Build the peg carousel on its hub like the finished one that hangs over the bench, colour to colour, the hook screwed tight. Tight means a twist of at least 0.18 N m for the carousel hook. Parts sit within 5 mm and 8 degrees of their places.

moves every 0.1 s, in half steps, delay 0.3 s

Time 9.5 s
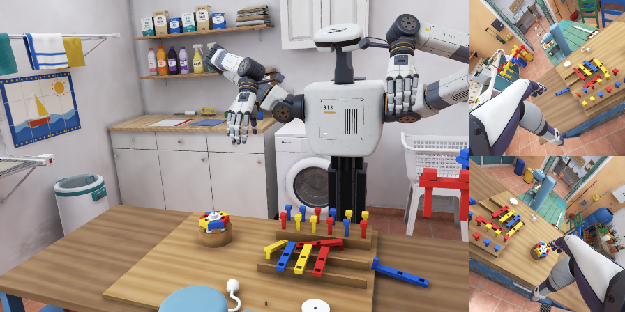C516 R508570540500600500462500408096t515488623i521606624m504606625r487607622l472604602e485512640 L607548502500600500538500592096t515512623i521394624m504394625r487393622l472396602e695529520

hold
R498500501
R491498503498502501500
R475496507496506500500
R459494511493510498500
R444492516489514500500
R433494520487518500500e486538548
R424498526487520499500e485548552
R420504527486522497500e481562552
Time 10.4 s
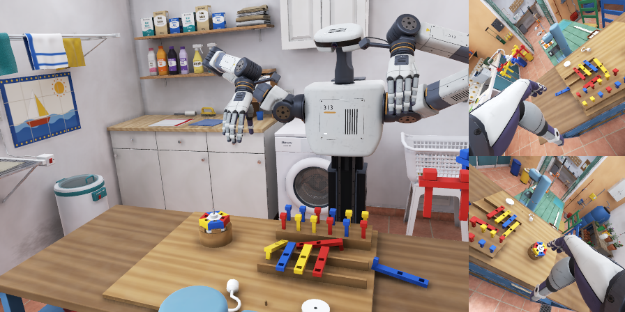C516 R505569541500600498459498409096t515488623i521606624m504606625r487607622l472604602e483515643 L608549502500600500538500592096t515512623i521394624m504394625r487393622l472396602e695529520

R420512527483522495500e476578549
R425522523483520494500e475590541
R433532516485518493500e473600531
R447540507485516493500e474608516
R464546490484512491500e475612494
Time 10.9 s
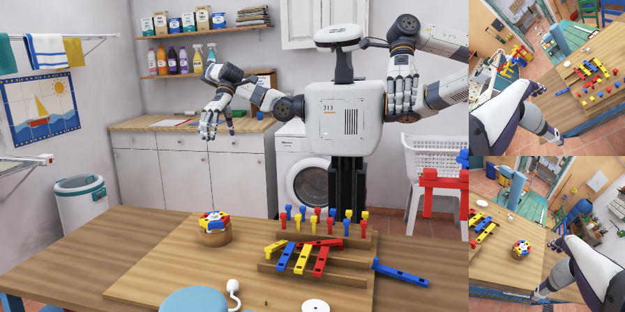C516 R487569547501599486444489418096t515488623i521606624m504606625r487607622l472604602e478530656 L608549502500600500538500592096t515512623i521394624m504394625r487393622l472396602e695529520

R482548475486508492500e474610475
R499548458487504494500e475608460
R518542444488498496500e479598444
R536534431489494498500e483586425
R551520424487490500500e488574411
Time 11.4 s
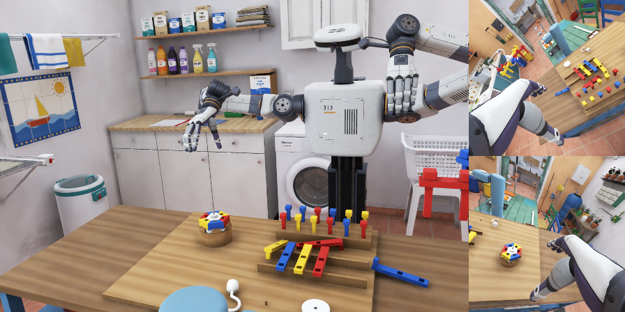C516 R473579546506595470432482429096t515488623i521606624m504606625r487607622l472604602e471559658 L607548503500600500538500592096t515512623i521394624m504394625r487393622l472396602e695529520

R562512420489488504500e493560405
R571504421489488506500e495542406
R575494426490486508500e500526406
R574486434489486510500e504516413
R571482444489488510500e507510421
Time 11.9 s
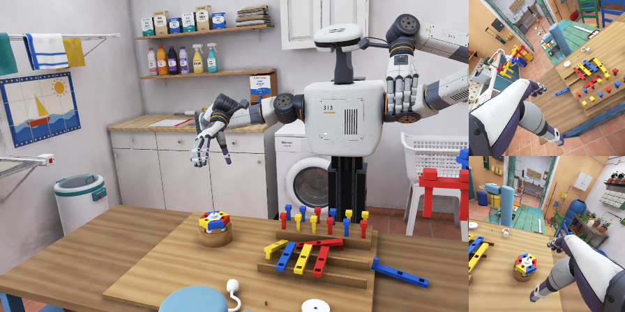C516 R483587528510591460436475427096t515488623i521606624m504606625r487607622l472604602e467580639 L607548502500600500538500592096t515512623i521394624m504394625r487393622l472396602e695529520

R564482453491488510500e509502431
R553484464493490509500e506496447
R539488473495494508500e504494460
R526492484498496505500
R512494493
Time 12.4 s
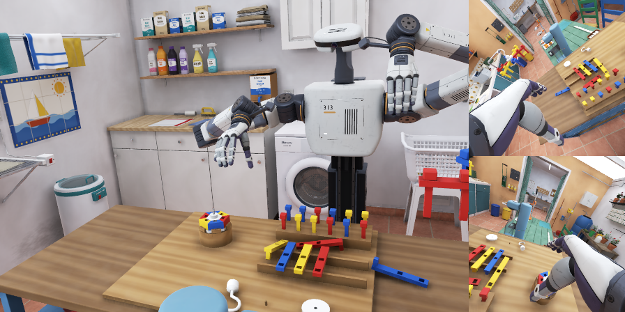C516 R501584511507588453447464423096t515488623i521606624m504606625r487607622l472604602e468584617 L608548502500600500538500592096t515512623i521394624m504394625r487393622l472396602e695529520

hold
R500500500
hold
hold
hold
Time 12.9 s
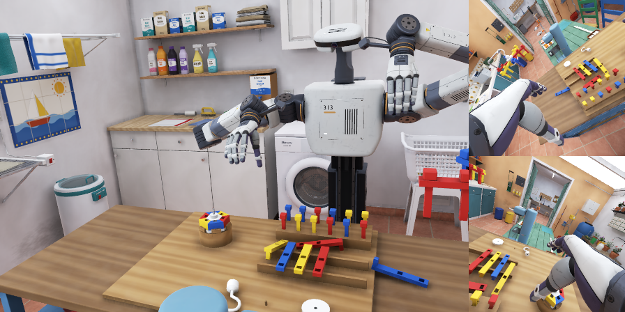C516 R507581507505587452451460422096t515488623i521606624m504606625r487607622l472604602e469583610 L608548502500600500538500592096t515512623i521394624m504394625r487393622l472396602e695529520

Li501500500r500508501l500501501
Li502500500m501500500r500538496l502520507
Li502500500m502500500r502563471l505552498
Lr502553451l507562471
Lr502525452l505540452
Lr501504474l502513464
Ll500500483
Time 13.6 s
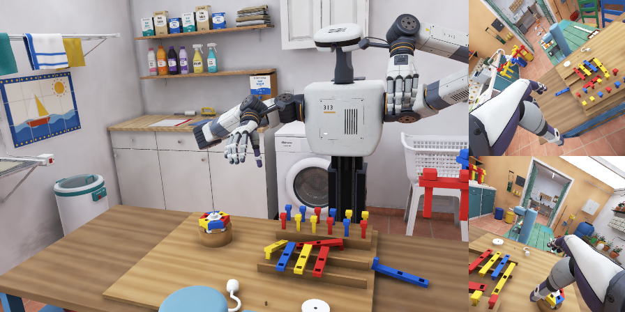C516 R507582507505587452451460422096t515488623i521606624m504606625r487607622l472604602e469584610 L607548502500600500538500592096t515512623i523395624m505394625r488448605l475436607e695529520

Lr500500498l500499496
Lr500500498l500499497
Ri501500500r500492501l500499501
Ri502500500m501500500r500462496l502480507
Ri502500500m502500500r502437471l505448498
Rm502500500r502448450l507438471
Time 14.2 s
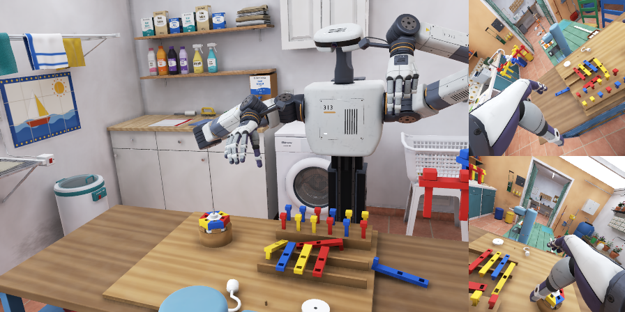C516 R507582507505587452451460422096t515488623i521606624m504606625r487607622l472604602e469584610 L608548502500600500538500592096t515512623i523394624m506394625r490460567l478461561e695529520

Rr502475452l505460452
Rr501496474l502487463
Rl500501483
hold
Rr500500498l500501498 L498506490t500489501i500515501m500512500
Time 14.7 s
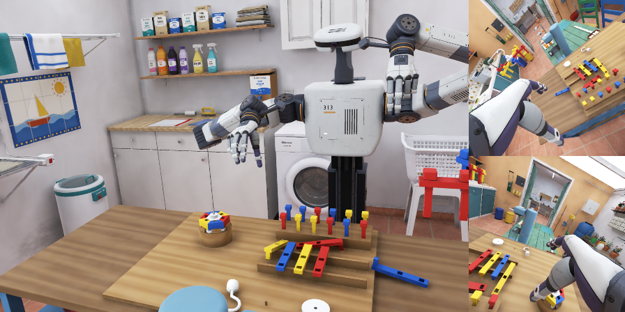C516 R507582507505587452451460422096t515488623i523606624m506606625r489541583l478542588e469584610 L608548502500600500538500592096t515512623i523394624m506394625r490460566l478461560e695529520

L495518476501502502500t500488501
Rr500500499 L489542447501506502500t500486501i501512500m500512500
L482572411501510504500t500488500i501511500m500512500
L477598385502512506500t500488500i500512500m500512500
L474616371503512508500t500488500i500512500m500512500e497562475
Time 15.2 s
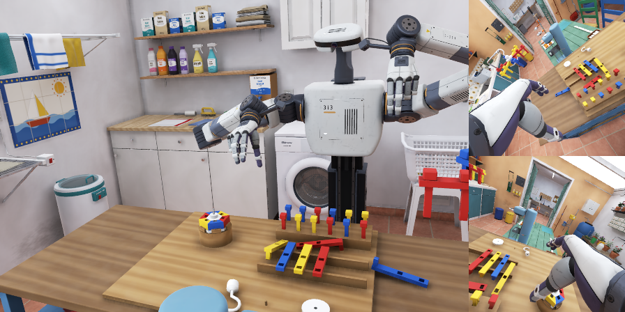C516 R507581508505587452451460422096t515488623i523606624m506606625r490540566l478539560e469584610 L607550500500600501538500592083t515503624i523407626m506403625r490460566l478461560e695530519

L472620367501514508500t500489500i500512500m500512500
L472624367498514507500t500490500i500505500m500512500
L472634372498514507500t500492500i500505500m500505500
L474652377500512506500t500497500m500504500e459564470
L479658397500510506500t500501500i500501500m500501500
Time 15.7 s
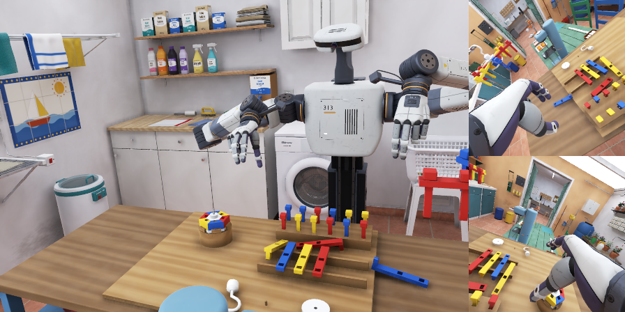C516 R507582507505587452451460422096t515488623i523606624m506606625r490540566l478539560e469584610 L601575472495600503548499588047t515485625i524424626m506421625r490460566l478461560e694545513

L486648428500506504500t500496499i500503499m500504499r500500499l501500499
L492630460499504503500t500499500i500501500m501500500r500499500l501500500
L494606485t500495499i500503499m500502499l501500499
L497580499t500500501i500499500m500499500r500500501l500500501e493530498
L498554501
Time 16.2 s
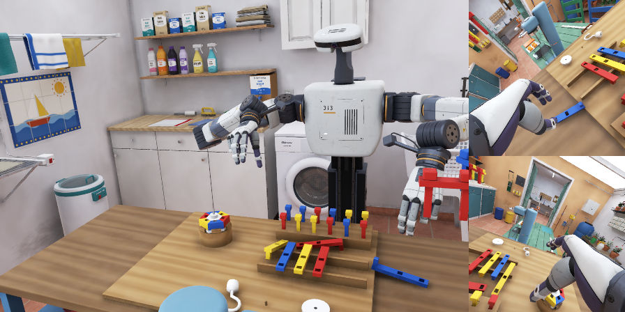C516 R507582507505587452451460422096t515488623i523606624m506606625r490540566l478539560e469584610 L595612444492599505556500583034t515479624i524429625m506429625r490460566l478461560e684562505

L500530500
Lt500501500
Ll500500499
hold
hold
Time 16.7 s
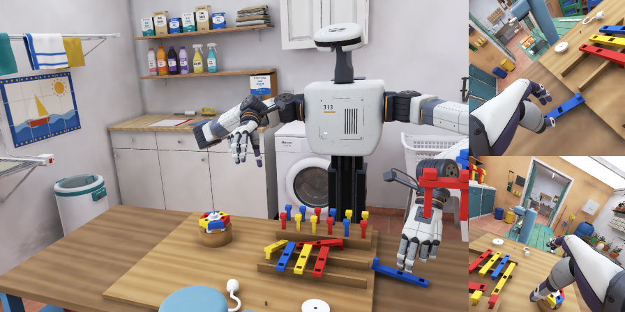C516 R507582507505587452451460422096t515488623i523606624m506606625r490540566l478539560e469583610 L595631443491599505557501582032t515477625i524430625m506429625r490460566l479461560e682570505

R514500493497496491500t500505501i500493501m500494500 L500508500
R534500481492490479500t500512501i500485501m500488500 L501518497
R563502464488482462500t500513501i501486501m500488500 L501530497
R588504449484476446500t500513500i501489500m500488500 L501536497t500493499i500504500m500504500
R607506437482472434500t500512500i500489500m500488500 L500536500
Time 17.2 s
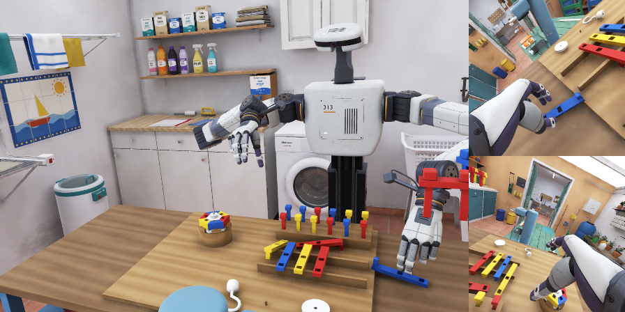C516 R509582506510586450451461422096t515491624i523601625m506603625r490540566l478539560e469584610 L595632443491599505557501582033t515478625i524430625m506429625r490460566l478461559e682570505

R614506434483470430500t500513500i500489500m500488500e540568451 L500528500i500504500m500504500
R618506433484468427500t500513500i500489500m500488500e549572448 L500516500t500497500i500504500m500504500
R616508434484468427500t500511500i500490500m500488500e562576443 Lt500498500i500504500m500504500
R614508434487470430500t500508500i500494500m500495500e572574441 Lt500497500i500504500m500504500
R605510438489474436500t500502500i500496500m500495500e573560443 Lt500502500i500504500m500504500
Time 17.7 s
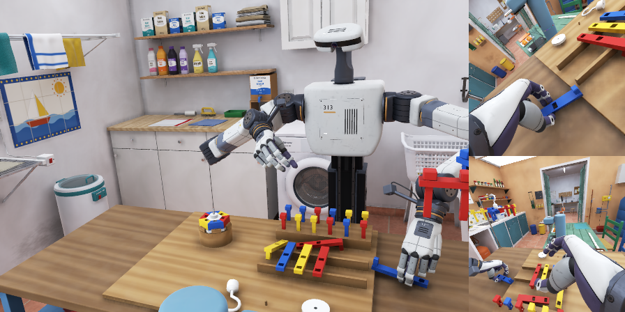C516 R536582492561560449453475415055t515512624i524580626m506583625r490540566l478539560e476596601 L595640442491599505557501582022t515471624i524434625m506434625r490460566l478461559e681574505

R581506453493480452500t500502500 Lt500498500i500501500m500501500
R553506470495488468500t500502499i500497499m500497499l501500499 Lt501491498i499503499m500503499r500500498l501500499
R523500487496496484500t500502500i500499500m500499500 L501494502t502483495i499505498m500504498r500500497l501500497
R507502495 L500486500t501483495i499506498m500506497r500500497
R500500500500500500500i500501500 L500476500t501484495i499508498m500508497r500500497l501500497
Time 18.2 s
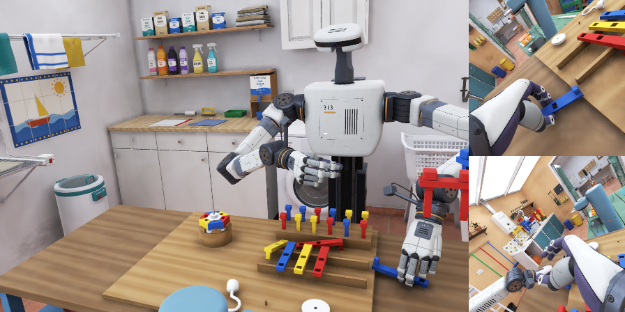C516 R563582478592514464465490407036t515521624i524571626m506572625r490540566l478539560e492612587 L595640442491599505557501582019t515471624i524438625m506438625r490460566l478461559e681574505

L498470501r500500497e504482500
L500464500i499509497r500500497l501499498e507478502
L501458502501498502500r500500497l500500498e506478500
L496442508507498512500
L489426517516498526500i498508498r500499497l500500498
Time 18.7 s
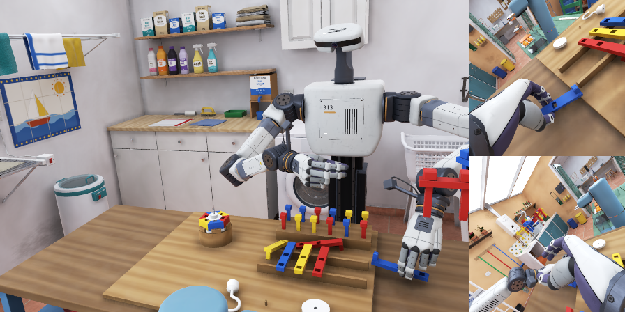C516 R565582477593509464465490407034t515522624i524571625m506572625r490540566l479539559e495613585 L595635442491599504557502582016t515469624i524438625m507437625r490460562l479461555e682572505

L482416532528496547500
L479418546539492565500
R500500500 L473418555544492580500r500499499l500499499
L468418559545492588500e552546532
L465424562545490592500
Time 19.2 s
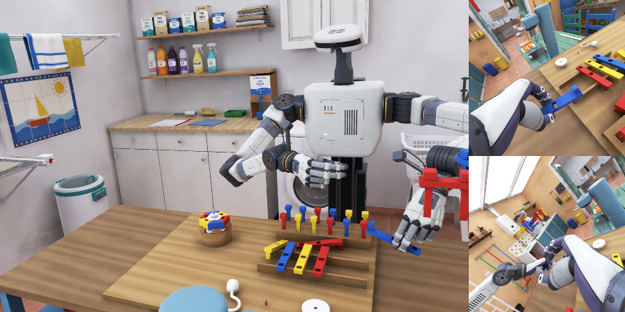C516 R565582477593510464465490407034t515522624i524571625m506572625r490540566l479539559e495614585 L592620446473595514555503584016t515469624i524438625m507437625r490459558l479460553e687569506

L463434563542490591500i499508497r499499499l500499499
L466458557537492582500
L469478548531494574500
L475496537524494559500
L483504528516494543500
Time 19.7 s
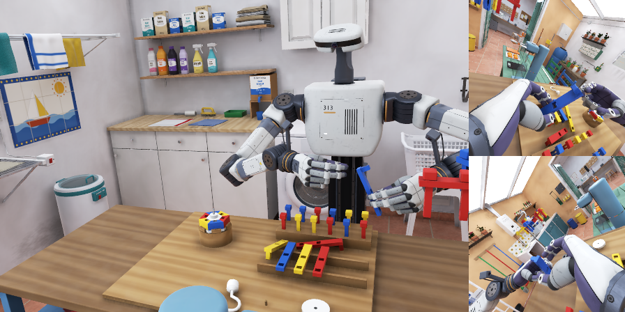C516 R565582477593510464465490407034t515522624i524571625m506572625r490540566l479539559e495613585 L581596464413532538542508590016t515469624i524438625m507438625r490458557l478459551e699584515

L491504516510496526500
hold
hold
L498502501
hold
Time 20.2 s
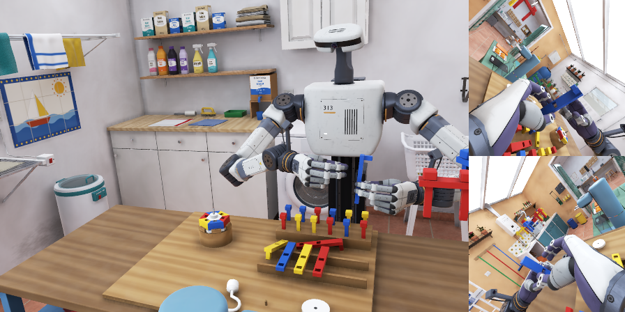C516 R565582477593510464465490407034t515522624i524571625m506572625r490540566l479539559e495613585 L576593471407490536535509593016t515469624i524438625m507437625r490458556l478459551e694612525

hold
R502500499
R509502497
R521504492498502501500
R532506488
R538506486t500505500i500496500m500495500
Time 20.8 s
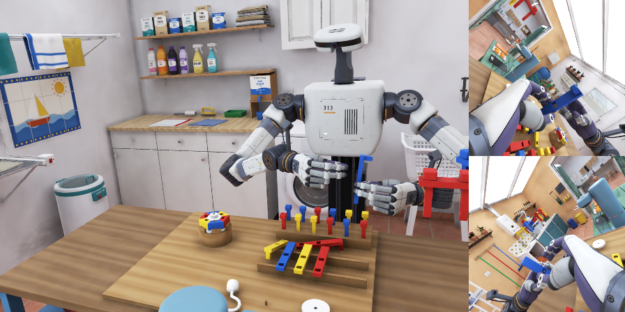C516 R565582477593510464465490407034t515522624i524571625m506572625r490540566l479539559e495613585 L575593471407490536535509593016t515469624i524438625m507438625r490458556l478459551e693613526

R533504486
R527502488t500505500i500496500m500495500
R515502494t500504500i500496500m500495500
Rt500504500i500496500m500495500
Rt500504500i500496500m500495500
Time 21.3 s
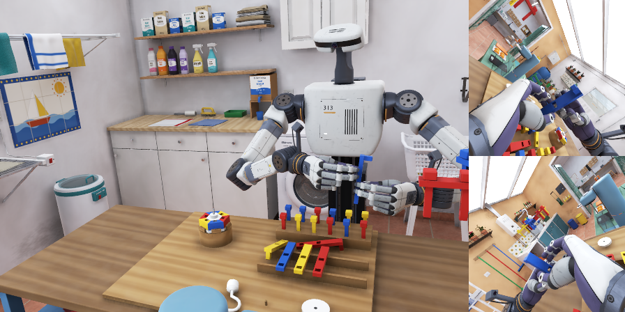C516 R572583474593510464465489407027t515526624i524568625m506568625r490540566l479539559e502617581 L575593471407490536535509593016t515469624i524438625m507437625r490458556l478459551e693613526

Rt500504500i500495500m500500499
Rt500499500i500497500m500500499
Rt500507498i499498499m500495498r500500499
Rt501514496i499495498m500492498r500500497l500500498
Rt502519494i499493497m500491497 Lt502488497i499505499m499507498r500499499
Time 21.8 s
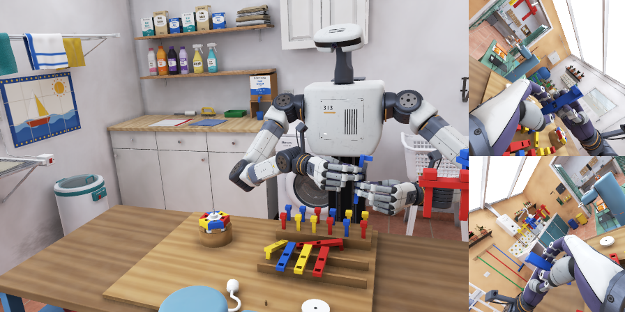C516 R574583473593510463464489407019t515530625i524563626m506564626r490540566l479539559e504618580 L575593472407490536535509593016t515469624i524438625m507437625r490458556l478459551e693613526

Rm500491497r500500497l501500497 Lt501496499i500502499m500502499r500499500
Ri499492498r500500497 Lt500501500i500499500m500499500r500501500
Rr500500497l501500498 Lt500503500i500497500m500496500r500501500
Rr500500497l500500498 Lt500504500i500495500m500495500
Lt500507500i500493500m500493500r500501504l500501503
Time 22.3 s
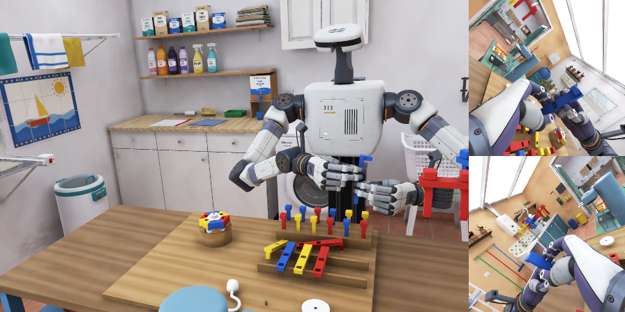C516 R574583473593510463464489407016t515532624i524563625m507563625r490540563l479539557e504618580 L575593471407490536535509593017t515469624i524438625m506437625r490457556l478459551e693613526

Rm499490496r500501497l500500498 Lt500505500
Lr500501507l501502506
Rl500501498 Ll500500504
Lr500500504l500500502
Rr499501499 L502500499r500500502l500500502
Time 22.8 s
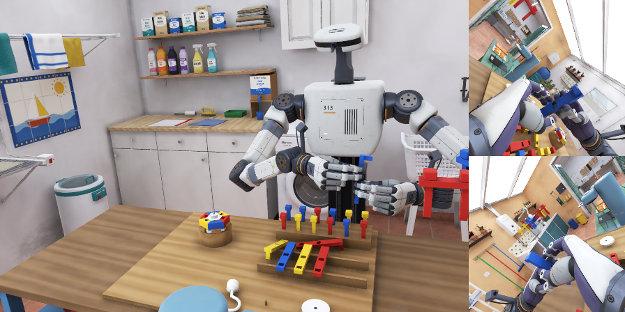C516 R574583473593510464465489407016t516532624i524562625m507563626r490540559l479539554e504618580 L575593471407490536535509593031t515476624i524430625m507430625r490459559l478460553e693613526

L513502495r500500502e502510510
Rr500501499l500501499 L528502490e504516518
L543504484l501500501e506520523
L552506479
Rr500502499 L537506484
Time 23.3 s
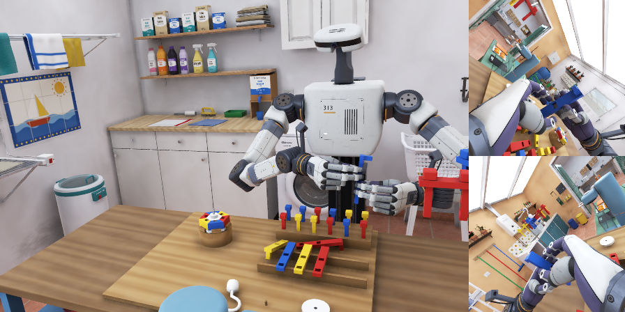C516 R574583473593510464465489407016t516532624i524562625m506563626r490541557l478540552e504618580 L576593471407490536535509593033t515477624i524429625m507429625r490460565l478461558e693614526

Ll500500501
L500500500
hold
hold
R486502507502506506500 L509496501496500489500i500499500
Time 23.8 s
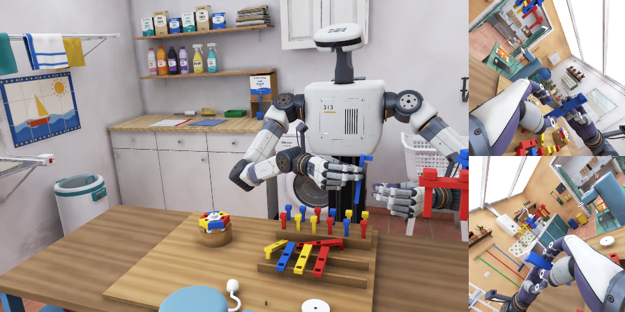C516 R574583473593510464465489407016t516532624i524562625m506563626r490543556l478541551e504617580 L585594468407490536535509593033t515477624i524429625m507429625r490460566l479461559e695616530

R466506519507512514500 L517492500490502474500
R435512537513522525500 L532484501480506452500
R408516551519532535500 L546480504473508431500
R388520560526540542500e441478549 L561476503464508415500
R382520562531542544500e435462543 L565478504460508408500
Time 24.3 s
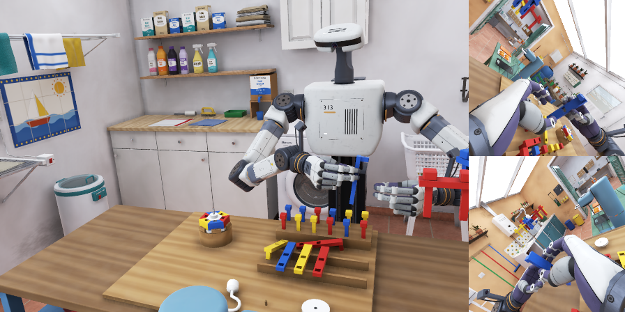C516 R571584475590515460461490408016t516532624i524562625m506563626r490543556l478541551e503618582 L587594468407499537536509593033t515477624i524429625m507429625r490460566l479461560e699610528

R380522563537542542500e437452536 L563478502457508407500
R381524559540542539500e446448526 L558480502456508410500
R378526558541542536500e453446522 L556482501453508413500
R381526559545542535500e459446515 L548484504456510422500
R381528559548542531500e467448508 L534488505466508442500
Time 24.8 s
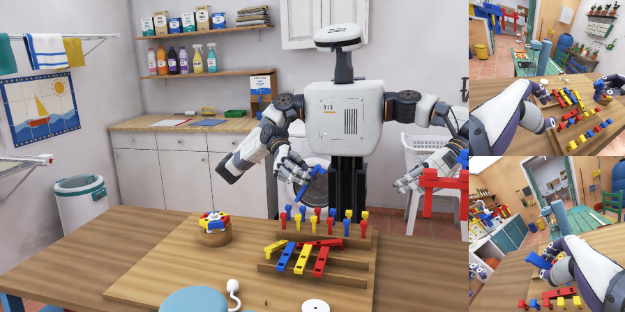C516 R546590487566549443438491422016t516532624i524562625m506563626r490543556l478541551e489613593 L600592469430563534548506588033t515477624i524428625m507429625r490460566l479461560e711578522

R382526556549542529500e472452504 L519490506478506463500m500501500
R379528553551542524500e478456499 L510484503489504483500i500501500
R380528551553542521500e482460498 L500472500
R380530551553542517500e482454498 L484472502499508498500
R384532549552540513500e477438502 L462480507499516496500
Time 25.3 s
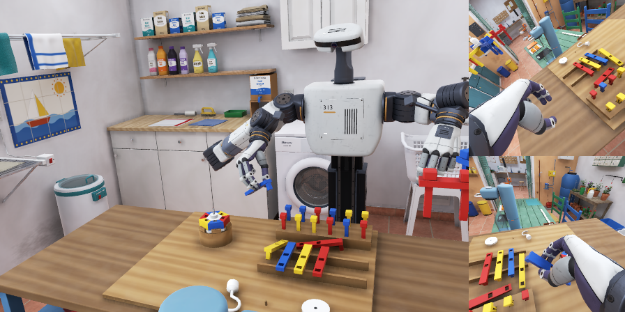C516 R510599504521586454413495451016t516532624i524562625m506563626r490543556l478541551e479600598 L616589469488599505556502583033t515477624i524428625m507429625r490460566l479461560e707568518

R406534539541532508500e477440508 L428492514495532491500
R430536530532522505500e482448509 L396498519491546488500
R463538516518512502500e488466509 L372506524490556489500
R485532506e494482507 L364514524488562490500
R498518501e497492503 L361532528486564490500
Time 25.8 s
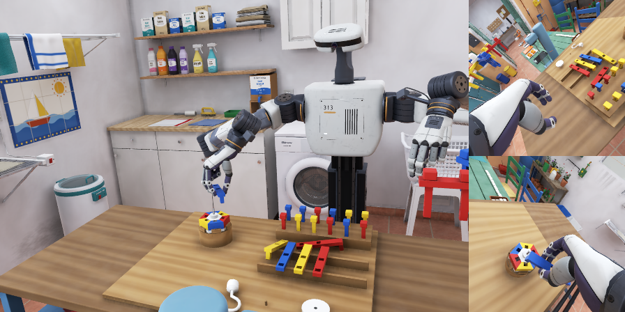C516 R480607518499600492402498482016t516532624i524562625m506563626r490543556l478541551e474587599 L609584470494600503566502575033t515477624i524429625m507430625r490460566l479461560e700566513

L364552529484562491500
R500500500500500500500 L364568529483562494500
L365578526482562496500
L365582526482562498500
L367584526483562500500
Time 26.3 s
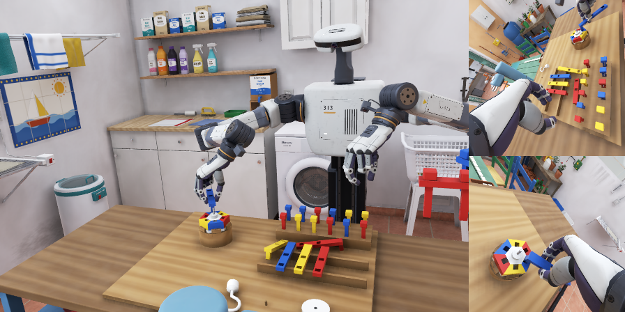C516 R475613521498600500401498487016t516532624i524562625m506562626r490543556l478541551e472582600 L575590476503600492595499530033t515477624i524429625m507430625r490460566l479461560e672567502

L371580526482560502500
L381578525482556504500
L405576520487546505500e413530525
L436570511491530505500
Rt501516495m499490495 L469554503495514504500
